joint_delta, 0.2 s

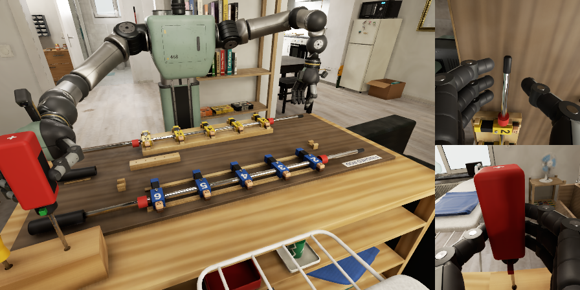R joints 53 43 -39 66 -8 -13 148, 892 -413 224, 99 4 -10, 4 -100 -2, 35, tips 0 -28 144, 23 24 146, 0 25 146, -23 25 146. L joints 129 71 -128 106 -83 15 -59, 462 434 109, 0 -7 -100, 100 -2 0, 34, tips 0 27 145, 23 -25 146, 0 -25 147, -23 -25 146. Torso joints 670. Base. Camera 1250 -247 424, -83 29 -47, 34 94 -2

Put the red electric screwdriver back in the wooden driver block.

R492497500497508505496485t500539482i500477491m500476491r500475491 L500500500500500500500501t500500500i500499500m500499500r500499500 B500500500
